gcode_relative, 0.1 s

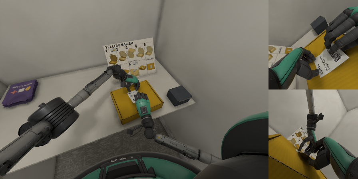R 435 -110 108, 87 -6 -49, 50 13 86, 26, tips 16 24 124, 21 64 125, 4 65 125, -13 65 122, -27 67 109. L 532 -99 86, -1 0 -100, -18 98 0, 33, tips 17 -23 125, 21 -71 125, 4 -71 125, -12 -72 122, -27 -73 109. Base. Head -11 49. Camera 86 -15 626, 63 -13 -77, -20 -98 0

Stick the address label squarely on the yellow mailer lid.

T1 G91 G1 X-5.6 Y-1.7 Z3.5 A0.0 B0.0 C0.0 S29.7
T1 M100 (ring) 0.3 0.9 0.3
T1 M100 (little) -0.2 1.0 0.0
T2 G91 G1 X0.0 Y0.0 Z0.0 A0.0 B0.0 C0.0 S34.7
